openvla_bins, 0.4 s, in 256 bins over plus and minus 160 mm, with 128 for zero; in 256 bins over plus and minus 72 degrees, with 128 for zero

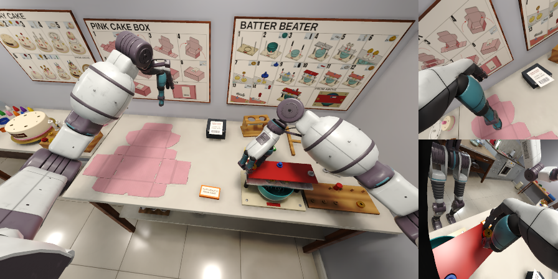R 180 106 660, 0 68 74, -89 33 -30, 26, tips 22 35 153, 34 81 154, 9 81 154. L -199 -212 747, 0 68 73, -12 72 -68, 119, tips 21 13 152, 30 -130 154, 6 -130 154. Base. Camera 749, 0 -68 -73

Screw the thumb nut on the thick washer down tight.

128 128 129 128 123 122 46 128 125 128 128 124 128 128 125 129 128 128 128 128 128 128 255 128 128 128 128 128 128 128 128 128 128 128 128
